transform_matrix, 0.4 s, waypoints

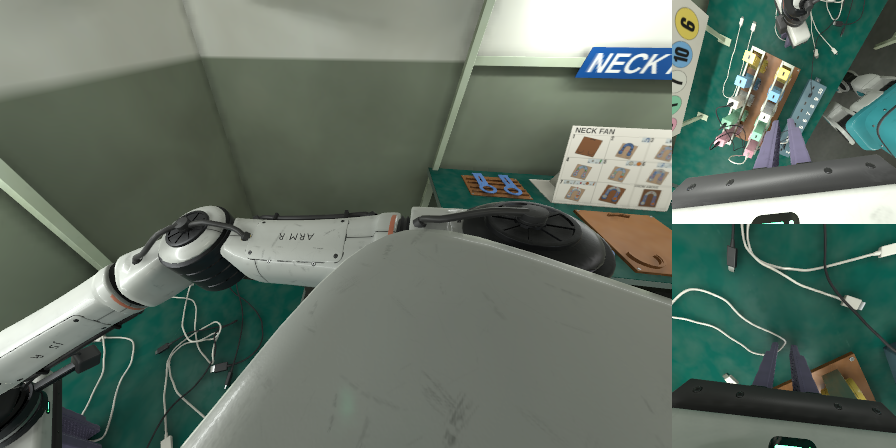R 502 124 19, 5 10 -99, -96 29 -1, 22. L 329 291 340, 0 0 -100, -56 -83 0, 14. Base. Head -59 42. Camera 113 -71 565, 39 -63 -67, -85 -52 0
right matrix: -0.291 -0.956 0.046 0.502 -0.950 0.294 0.104 0.124 -0.113 -0.014 -0.993 0.019; gripper: 0.022
left matrix: 0.831 -0.556 0.002 0.329 -0.556 -0.831 -0.001 0.291 0.002 0.000 -1.000 0.340; gripper: 0.014
base: 0.000 0.000 0.000
head: -1.025 0.734

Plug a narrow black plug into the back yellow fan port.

right matrix: -0.290 -0.956 0.039 0.505 -0.950 0.292 0.112 0.118 -0.119 -0.005 -0.993 0.042
head: -1.024 0.734
